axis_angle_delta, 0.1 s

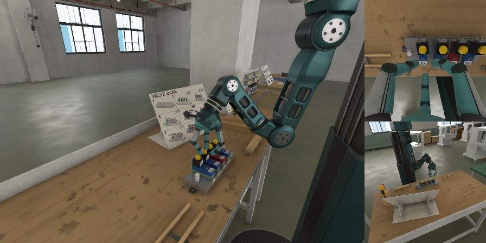R 375 130 139, -1 0 -100, -70 -71 1, 32, tips 0 -25 152, 21 12 152, -21 12 152. Base. Camera 259 717 493, 31 -87 -38, -94 -34 1

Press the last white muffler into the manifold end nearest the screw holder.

position: -0.2 0.2 -2.1; rotation: 0.57 -0.81 0.11 0.2; gripper: 2.5; thumb: 0.0 0.4 0.0; index: -0.4 -0.2 0.0; middle: 0.4 -0.2 0.0
base: 0.0 0.0 0.0
